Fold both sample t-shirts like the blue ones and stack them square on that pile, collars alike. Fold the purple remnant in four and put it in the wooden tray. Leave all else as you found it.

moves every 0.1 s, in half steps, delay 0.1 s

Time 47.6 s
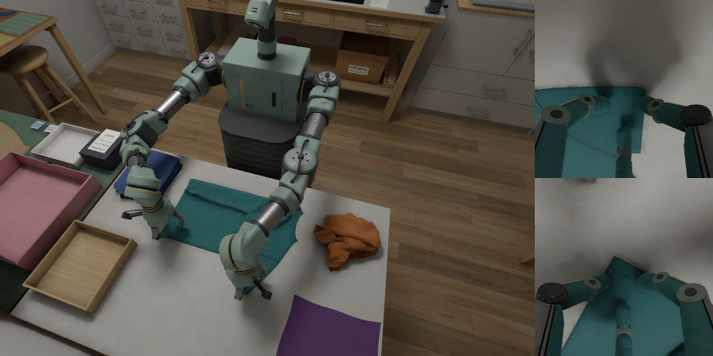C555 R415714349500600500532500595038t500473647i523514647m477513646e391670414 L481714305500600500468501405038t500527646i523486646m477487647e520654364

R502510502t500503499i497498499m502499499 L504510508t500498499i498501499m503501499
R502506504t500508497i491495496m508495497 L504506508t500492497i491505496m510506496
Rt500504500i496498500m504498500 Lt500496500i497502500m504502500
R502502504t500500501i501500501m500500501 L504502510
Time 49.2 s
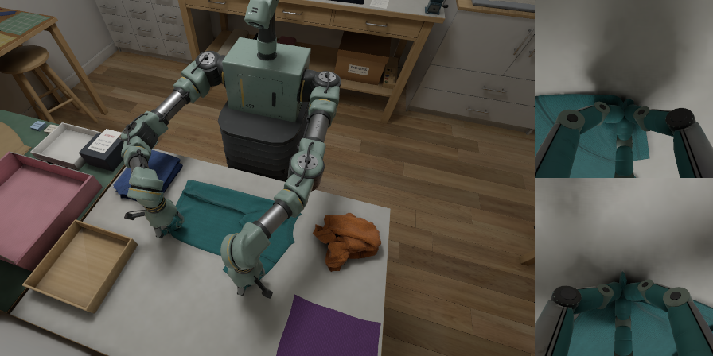C555 R416717350500600500532500595002t500490642i507504641m492503641e391673415 L481717306500600500468500405000t500509642i507495641m496498640e524656363

Ri475485479 Lt500480487
R502498504m525487479
Lm523512480
hold
Lt500479486
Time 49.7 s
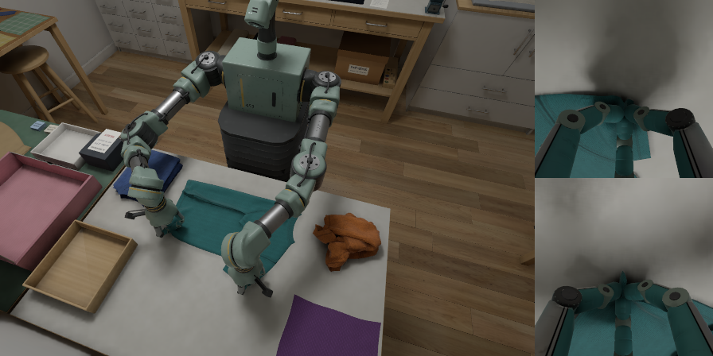C555 R416717351500600500532500595002t500490643i507505642m492503642e390673415 L481717307500600500468501405000t500509643i507495642m496499641e526656362

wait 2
Rm526486479
Rt500522486 L504498506
Ri474485478 L504498508
Rm526486478 L506498508
Ri474484478
L504498506
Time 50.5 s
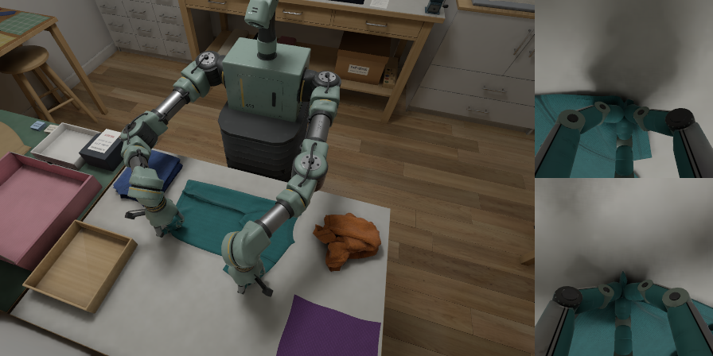C555 R416717351500600500532500595001t500490643i507505642m492503642e390673415 L482717307500600500468500405000t500509643i507495642m496499641e527656362

hold
Rt500522485
hold
R502494502 L502490506
R500490504 L504478506
R500486504 L504466508
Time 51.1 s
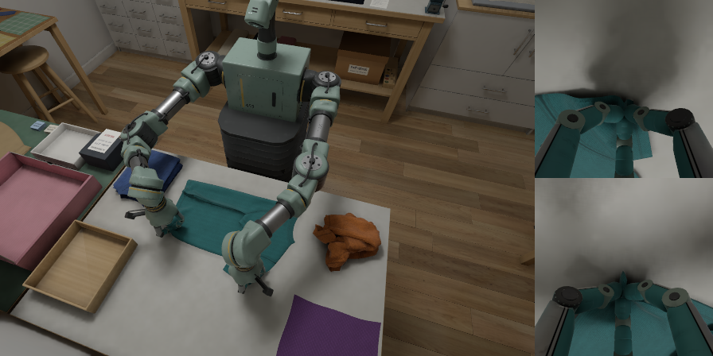C555 R416716351500600500532500595001t500490643i507505642m492503642e390673415 L482716308500600500468501405000t500509643i507495642m496499641e527656362

R500482506i474484477 L506460510
R502480506 L506458516
R502478508 L508456518
R504478508 L510454522
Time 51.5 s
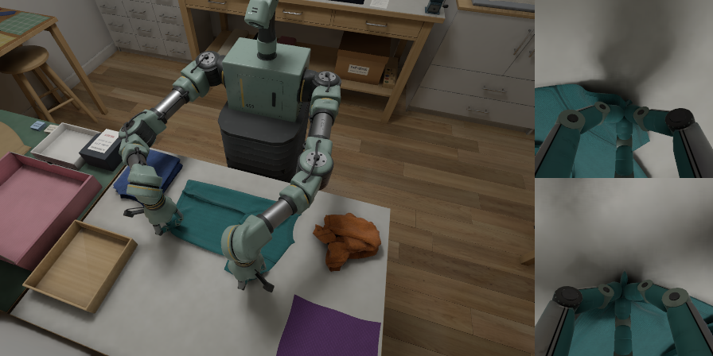C555 R416714351500600500532500595001t500490643i507505642m492503642e389671415 L482710309500600500468500405000t500509643i507495642m496499641e529652362

R504480508 L510454524
R502482510 L511456528
R502482512498500500500 L513456532498500502500
R502482516496500502500 L515454540496500502500
